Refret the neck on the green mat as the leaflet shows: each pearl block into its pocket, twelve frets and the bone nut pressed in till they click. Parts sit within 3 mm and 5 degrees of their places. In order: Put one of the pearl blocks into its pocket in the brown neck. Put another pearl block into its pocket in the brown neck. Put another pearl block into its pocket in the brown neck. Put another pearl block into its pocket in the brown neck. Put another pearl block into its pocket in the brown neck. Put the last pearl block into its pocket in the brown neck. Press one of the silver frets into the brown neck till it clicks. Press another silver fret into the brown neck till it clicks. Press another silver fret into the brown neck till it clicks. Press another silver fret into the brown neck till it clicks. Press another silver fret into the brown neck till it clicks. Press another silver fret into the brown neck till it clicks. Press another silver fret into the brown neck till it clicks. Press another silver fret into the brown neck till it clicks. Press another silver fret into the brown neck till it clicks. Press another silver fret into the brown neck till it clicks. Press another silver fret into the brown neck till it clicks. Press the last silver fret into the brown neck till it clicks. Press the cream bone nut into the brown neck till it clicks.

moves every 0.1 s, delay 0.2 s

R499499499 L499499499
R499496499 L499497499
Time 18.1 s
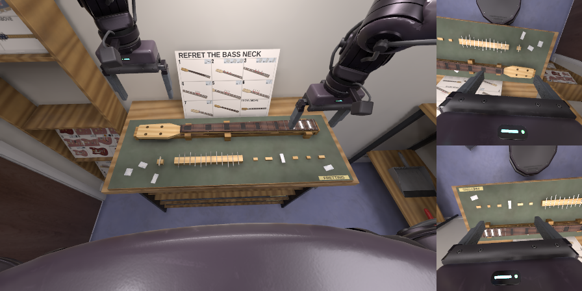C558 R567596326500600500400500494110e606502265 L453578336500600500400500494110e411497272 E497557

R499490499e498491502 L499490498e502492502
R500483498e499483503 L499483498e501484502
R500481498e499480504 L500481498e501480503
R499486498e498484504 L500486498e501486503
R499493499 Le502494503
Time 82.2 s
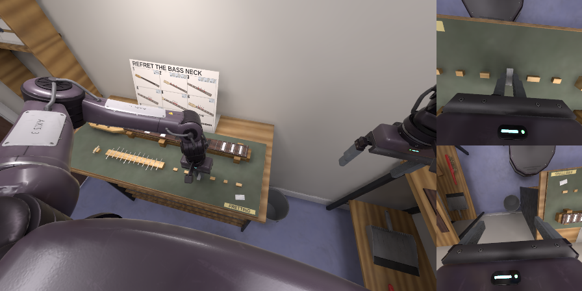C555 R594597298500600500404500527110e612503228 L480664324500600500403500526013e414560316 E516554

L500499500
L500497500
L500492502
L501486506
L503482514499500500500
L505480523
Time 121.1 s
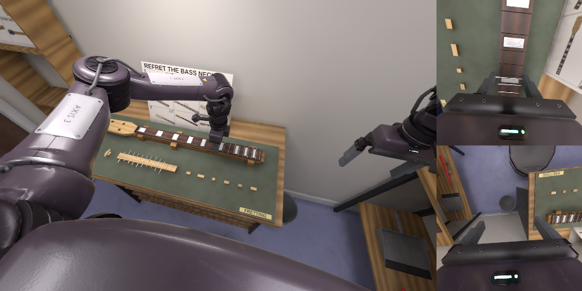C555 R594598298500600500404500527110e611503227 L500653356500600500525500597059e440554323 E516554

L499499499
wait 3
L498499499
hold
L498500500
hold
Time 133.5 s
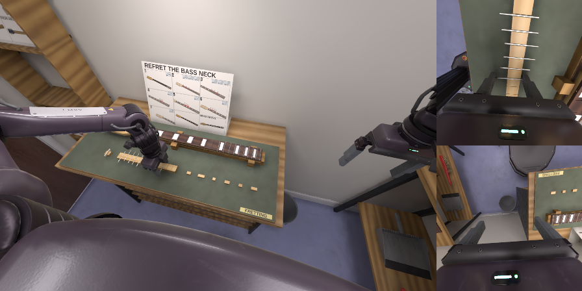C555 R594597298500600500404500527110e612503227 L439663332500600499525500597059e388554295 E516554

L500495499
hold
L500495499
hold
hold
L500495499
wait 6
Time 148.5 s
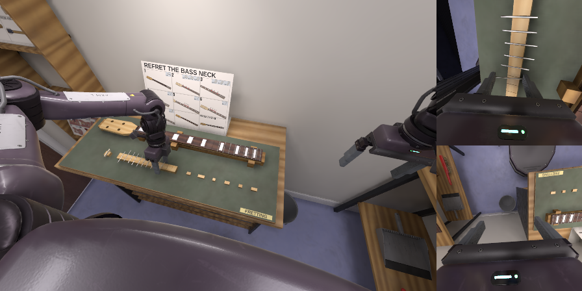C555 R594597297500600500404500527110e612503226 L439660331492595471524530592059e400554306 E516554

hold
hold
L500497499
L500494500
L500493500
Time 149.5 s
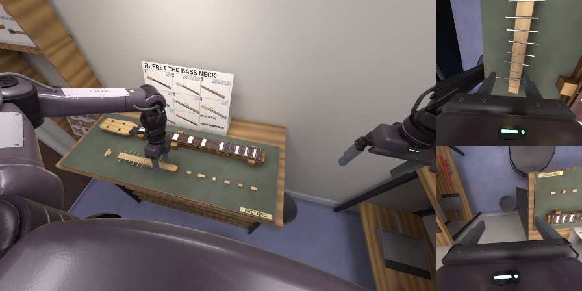C555 R594597298500600500404500527110e612503228 L442656333493596473524528593059e401552308 E516554

L536491516506500499500e521496514
L542494519507500498500e525498516
L545497521507500498500
L547499522508500498500
L547500522508500498500
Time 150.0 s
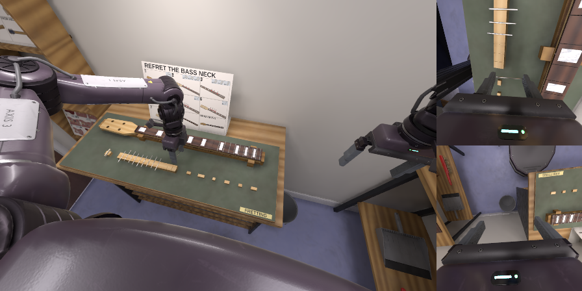C555 R594598298500600500404500527110e612504228 L460652342495598482525519595059e409550314 E516554

L547499522508500497500
L542499519507500498500
L537499517506500498500
L529500514505501498500
L521501509504500499500
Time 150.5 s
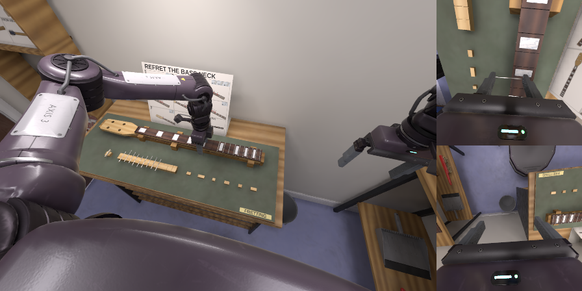C555 R594598298500600500404500527110e612503228 L485653354498600495525505597059e427552321 E516554

L513502505503500499500
L506502502
hold
hold
hold
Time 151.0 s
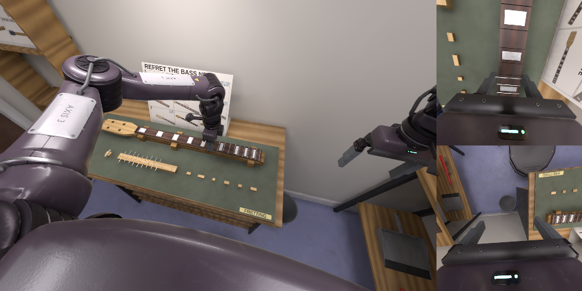C555 R594598298500600500404500527110e612503228 L493654358500600500526500597059e435553323 E516554

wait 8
L497503500
L496507500
L497507500e505501501
L499504500
L502501498
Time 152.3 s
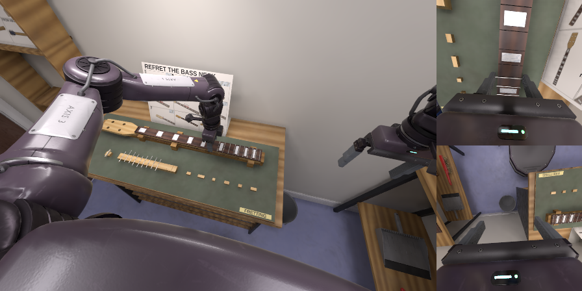C555 R594598298500600500404500527110e612503228 L493656358500600500526500597059e435554323 E516554

L502500497
L499501499
L497501499
L498501499
L498503499
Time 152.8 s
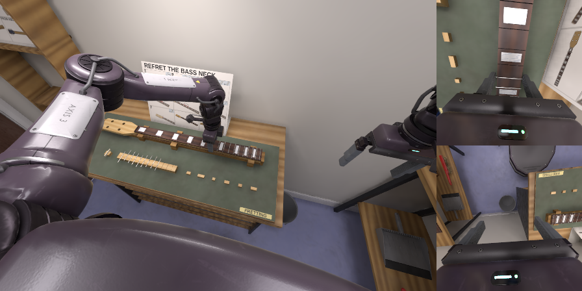C555 R594597298500600500404500527110e611503227 L493656358500600500526500597059e437553323 E516554

L498507499
L498510499
L498510499
L498508499
hold
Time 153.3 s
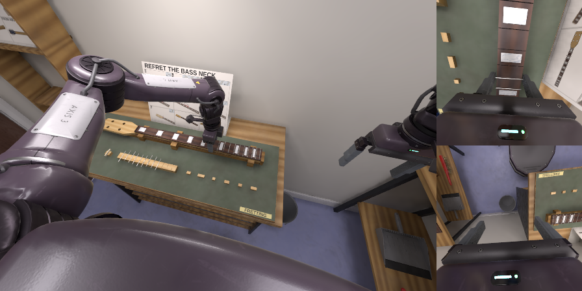C555 R594597298500600500404500527110e611503229 L493657359500600500526500597060e437554324 E516554

hold
L498500499500500501500
L498497499500501502500
L498498499500501500500
L499500499
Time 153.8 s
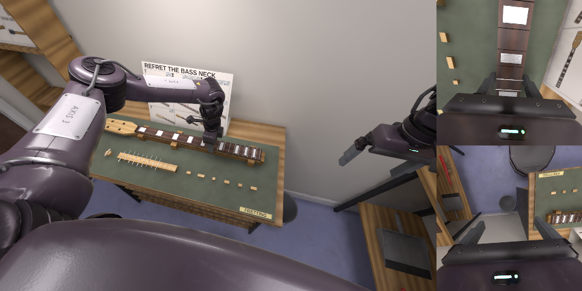C555 R594597298500600500404500527110e611503228 L493657359500600500526500597059e437554324 E516554

L500501498
L501501498
L500501499500500499500
L499501499
L499502499
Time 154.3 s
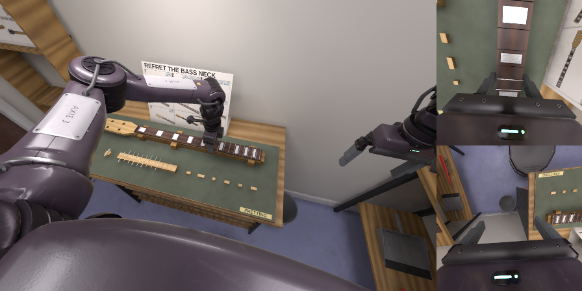C555 R594597298500600500404500527110e612503228 L493658358499600500526500596059e438554323 E516554

L499504499
L499508499
L499511499
L499511499
hold
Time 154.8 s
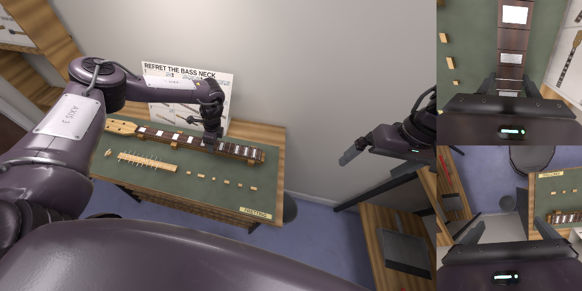C555 R594597298500600500404500527110e611503228 L493658359500600500526500596060e437555324 E516554

hold
hold
L498500499500500501500
L498497499
L498498499
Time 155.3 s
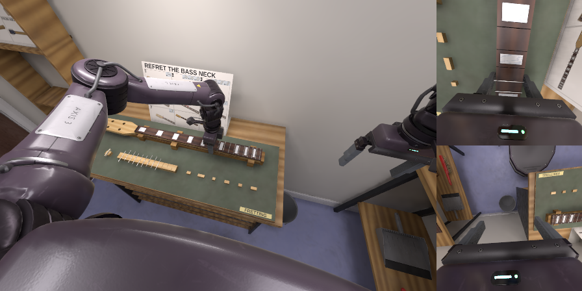C555 R594597298500600500404500527110e611503228 L493659359500600500526500596059e438555324 E516554

L499500499500500499500
L500501498
L501501498
L500501499
L499501499
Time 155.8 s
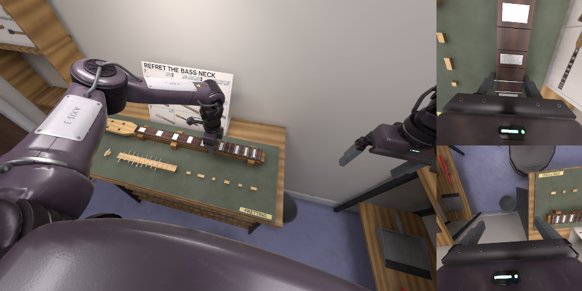C555 R594597298500600500404500527110e611503227 L493659358500600500526500596059e437555323 E516554

L499502499
L499504499
L499508499
L499511499
L499511499
hold
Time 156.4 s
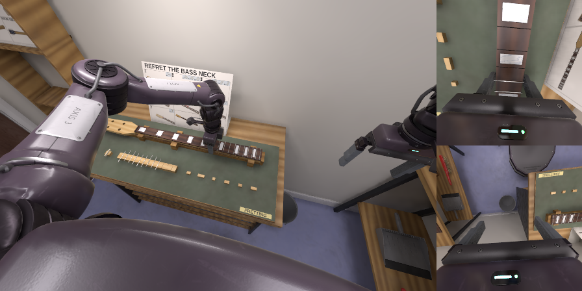C555 R594597298500600500404500527110e611503228 L494660359500600500526500596059e438556324 E516554

hold
L499504499
L499501499500500500510
L499500499500500500509
hold
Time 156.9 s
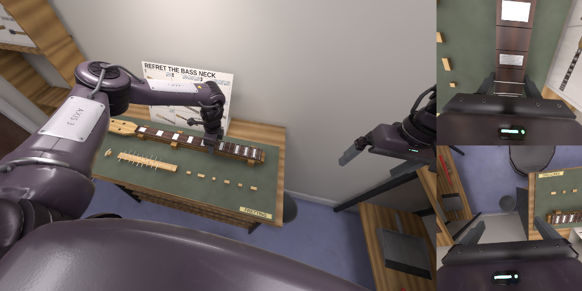C555 R594597298500600500404500527110e611503229 L494661359500600500526500596059e439556324 E516554

L499500499
hold
L499497499
L499494499
L499490499
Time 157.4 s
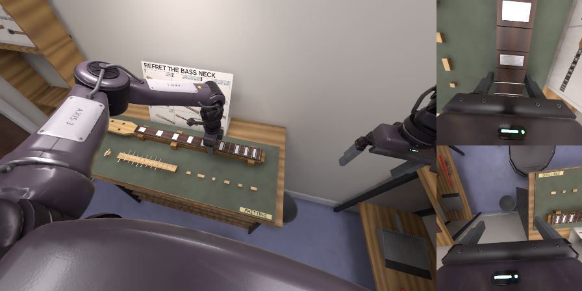C555 R594597298500600500404500527110e611503227 L493661358500600499526501596068e438556323 E516554

L499487499
L499485499
L497485498500500500504
L491488496
L483492493e486493498
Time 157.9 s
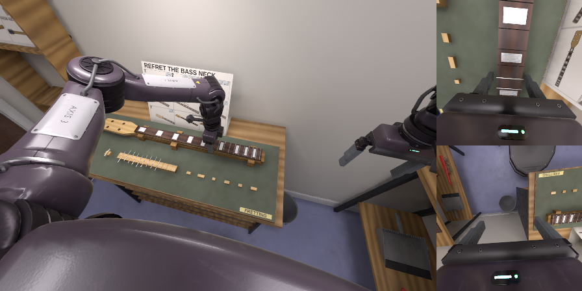C555 R594597298500600500404500527110e611503227 L493655358500600500526500596068e436553323 E516554

L473496490500499501500e479493497
L465499487
L457500484
L452499482500500499500
L449500481
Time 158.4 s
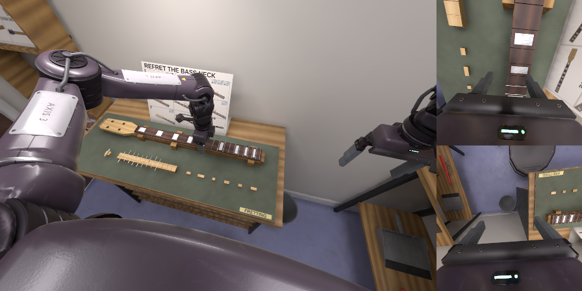C555 R594597298500600500404500527110e611503227 L482652354499600500526500597072e425550321 E516554

L449500480
L450501480e461496474
L451504481
L455507483
L459509485
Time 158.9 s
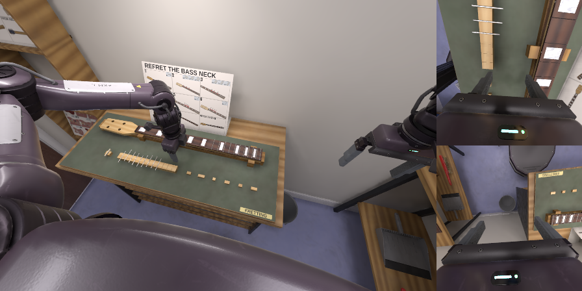C555 R594597298500600500404500527110e612503228 L455652344500600500526500597072e400549308 E516554

L468510487
L476509490
L486507494
L493504497
L498501498
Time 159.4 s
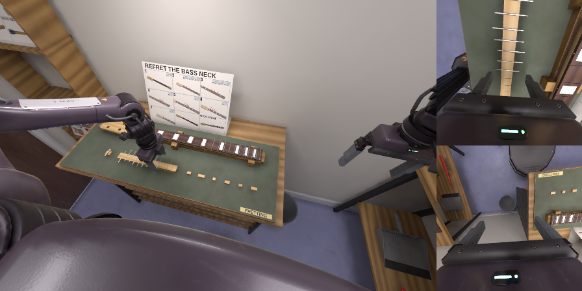C555 R595597298500600500404500527110e612503228 L435657337500600500526500597072e387551295 E516554

hold
hold
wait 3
L501500499
hold
L501499499
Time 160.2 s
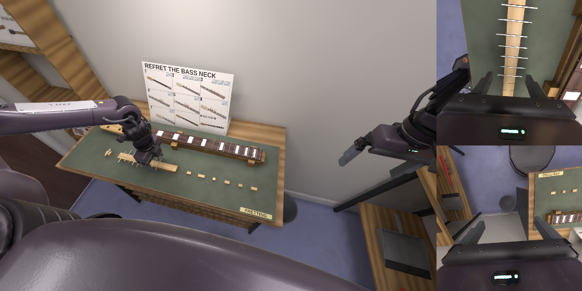C555 R595597298500600500404500527110e612503228 L433659337500600500526500597072e386552293 E516554

hold
hold
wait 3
L501504499
L502509499
L502510499
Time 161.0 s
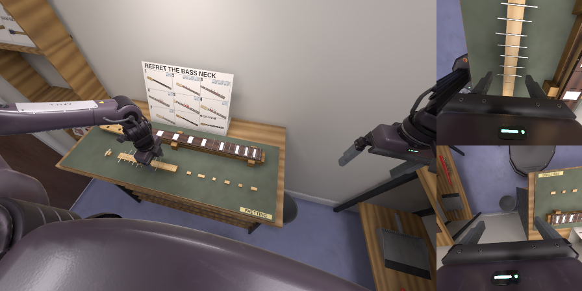C555 R594597298500600500404500527110e612503228 L434660337500600500526500597072e387552294 E516554

L501508499
L500505499
hold
hold
L500499499500500500460
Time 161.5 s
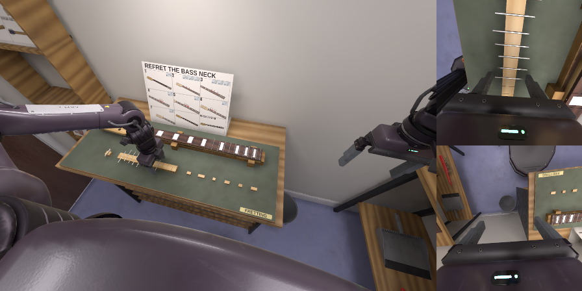C555 R594597298500600500404500527110e612503228 L434664337500600500526500597072e388553296 E516554

L500499499500500500460
L500499499500500500460
hold
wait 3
L500499499500500500460
L500499499500500500490
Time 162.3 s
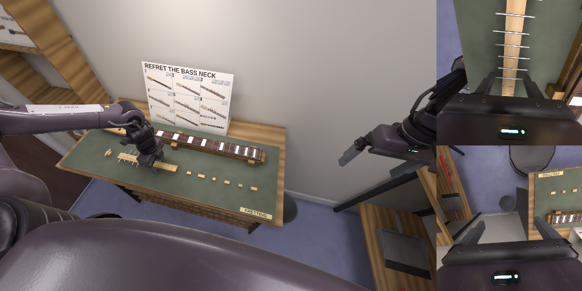C555 R594597298500600500404500527110e612503228 L434663337500600500526500597060e388553296 E516554

L501497499501500500490
L501494499501500500490
L504490500
L509485503
L517483507
L525483510
